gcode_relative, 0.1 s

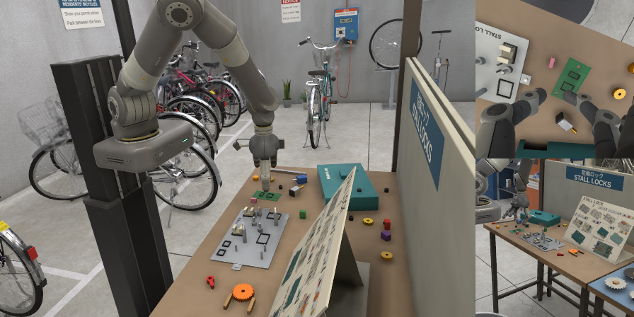R 401 191 74, -3 -1 -100, -41 91 0, 25, tips 0 -25 176, 30 125 157, 0 23 178, -30 122 159. Base. Camera 857 -758 599, -47 80 -38, 88 47 -10

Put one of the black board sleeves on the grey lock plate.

G91 G1 X3.2 Y24.1 Z-1.4 A0.1 B-0.4 C4.1 S25.9
